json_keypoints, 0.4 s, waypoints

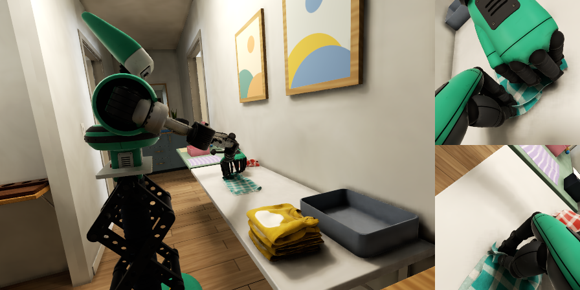R 461 206 25, 1 -1 -100, -4 100 -1, 0, tips 15 36 124, 21 51 126, 9 51 127, -13 47 122, -27 49 109. L 553 238 27, 0 0 -100, -6 100 0, 0, tips 16 -43 125, 22 -53 126, 4 -48 125, -12 -47 122, -27 -49 110. Base. Camera 102 -948 408, 27 95 -16, 95 -29 -9
{"right": {"points": [459.8, 207.4, 144.9, 461.3, 195.9, 25.1, 460.5, 215.8, 24.8], "thumb": [14.8, 36.5, 124.4], "index": [21.1, 50.8, 125.8], "middle": [8.6, 51.2, 126.7], "ring": [-12.7, 46.9, 121.8], "little": [-27.5, 48.5, 109.2]}, "left": {"points": [552.6, 238.1, 146.8, 552.4, 248.2, 26.8, 553.6, 228.2, 26.8], "thumb": [15.9, -42.6, 124.7], "index": [21.8, -53.1, 126.5], "middle": [4.5, -48.1, 125.2], "ring": [-12.3, -46.7, 121.7], "little": [-27.1, -48.8, 109.6]}, "base": [0.0, 0.0, 0.000]}

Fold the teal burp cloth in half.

{"right": {"points": [459.4, 207.5, 140.3, 460.8, 196.0, 20.4, 460.1, 216.0, 20.1], "thumb": [20.1, 75.5, 103.1], "index": [18.8, 28.3, 114.9], "middle": [5.0, 38.5, 119.4], "ring": [-12.7, 47.6, 121.7], "little": [-27.5, 49.4, 109.2]}, "left": {"points": [552.9, 238.2, 142.3, 552.7, 248.3, 22.3, 553.8, 228.3, 22.3], "thumb": [20.6, -80.8, 102.6], "index": [18.6, -28.0, 114.3], "middle": [5.0, -37.0, 118.9], "ring": [-12.3, -47.5, 121.7], "little": [-27.5, -49.2, 109.6]}, "base": [0.0, -0.1, 0.000]}
